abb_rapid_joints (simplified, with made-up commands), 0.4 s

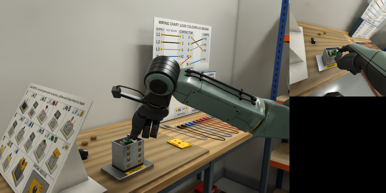R joints -65 -8 120 -38 -100 81, 344 283 123, 6 14 -99, 92 -40 0, 0, tips 42 93 113, 37 133 145, 7 48 78, -14 45 71. Torso joints 796. Base. Camera -263 517 399, 91 -37 -19, -38 -93 2
MoveAbsJ [-65.4,-8.2,120.5,-37.6,-100.0,81.1], v10, fine, tool0;
g_MoveTo 0.0;
Set_thumb [41.7,93.3,113.3];
Set_index [37.5,133.2,144.5];
Set_middle [6.6,48.5,77.6];
Set_ring [-13.7,45.2,70.6];
Set_torso [796.1];
Set_base [0.0,0.0,0.0];

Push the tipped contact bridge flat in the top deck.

MoveAbsJ [-65.2,-8.4,119.8,-37.4,-99.2,81.4], v20, fine, tool0;
Set_thumb [41.7,93.3,113.2];
Set_index [37.5,132.6,144.7];
Set_middle [6.6,48.5,77.5];
Set_ring [-13.7,45.2,71.4];
Set_base [-0.3,0.0,0.0];
